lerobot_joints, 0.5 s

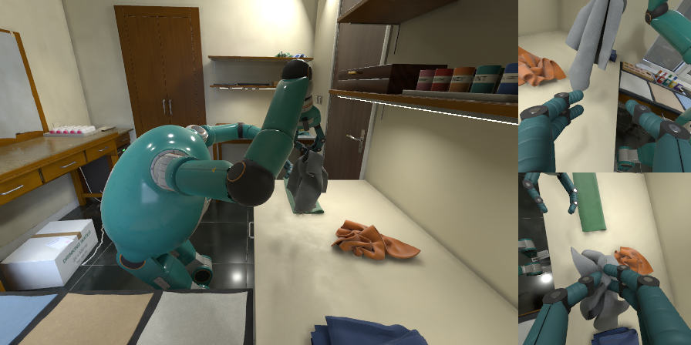R joints 102 83 -25 106 -73 103 -111, 477 -243 1158, 34 31 -89, 93 -26 27, 1, tips 0 -11 144, 12 6 146, -12 8 144. L joints 93 69 -62 116 -43 36 -125, 440 -21 1002, -9 -92 -38, -96 -3 29, 59, tips 0 39 145, 12 -38 146, -12 -38 146. Torso joints 397. Base. Camera 215 -911 1347, 15 92 -36, 99 -15 1
{"right_j1.pos": 101.9, "right_j2.pos": 82.7, "right_j3.pos": -25.4, "right_j4.pos": 105.9, "right_j5.pos": -72.7, "right_j6.pos": 103.2, "right_j7.pos": -111.2, "right_grip.pos": 0, "right_thumb_x.pos": 0.0, "right_thumb_y.pos": -10.7, "right_thumb_z.pos": 144.3, "right_index_x.pos": 11.5, "right_index_y.pos": 6.4, "right_index_z.pos": 145.8, "right_middle_x.pos": -11.5, "right_middle_y.pos": 7.5, "right_middle_z.pos": 144.3, "left_j1.pos": 92.5, "left_j2.pos": 69.3, "left_j3.pos": -61.8, "left_j4.pos": 115.6, "left_j5.pos": -43.2, "left_j6.pos": 35.9, "left_j7.pos": -125.1, "left_grip.pos": 47, "left_thumb_x.pos": 0.0, "left_thumb_y.pos": 38.8, "left_thumb_z.pos": 145.5, "left_index_x.pos": 11.5, "left_index_y.pos": -37.7, "left_index_z.pos": 146.4, "left_middle_x.pos": -11.5, "left_middle_y.pos": -37.9, "left_middle_z.pos": 146.4, "t1.pos": 397.3, "forward.pos": 0.0, "left.pos": 0.0, "turn_left.pos": 0.0}

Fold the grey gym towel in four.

{"right_j1.pos": 102.5, "right_j2.pos": 80.7, "right_j3.pos": -25.5, "right_j4.pos": 104.3, "right_j5.pos": -72.2, "right_j6.pos": 103.7, "right_j7.pos": -114.6, "right_grip.pos": 0, "right_thumb_x.pos": 0.0, "right_thumb_y.pos": 15.8, "right_thumb_z.pos": 128.2, "right_index_x.pos": 11.5, "right_index_y.pos": -13.9, "right_index_z.pos": 135.0, "right_middle_x.pos": -11.5, "right_middle_y.pos": -9.3, "right_middle_z.pos": 136.2, "left_j1.pos": 88.7, "left_j2.pos": 65.2, "left_j3.pos": -59.0, "left_j4.pos": 114.1, "left_j5.pos": -40.4, "left_j6.pos": 33.4, "left_j7.pos": -127.7, "left_grip.pos": 47, "left_thumb_x.pos": 0.0, "left_thumb_y.pos": 38.6, "left_thumb_z.pos": 145.3, "left_index_x.pos": 11.5, "left_index_y.pos": -38.0, "left_index_z.pos": 146.5, "left_middle_x.pos": -11.5, "left_middle_y.pos": -38.3, "left_middle_z.pos": 146.4, "t1.pos": 397.3, "forward.pos": 0.0, "left.pos": 0.0, "turn_left.pos": 0.0}
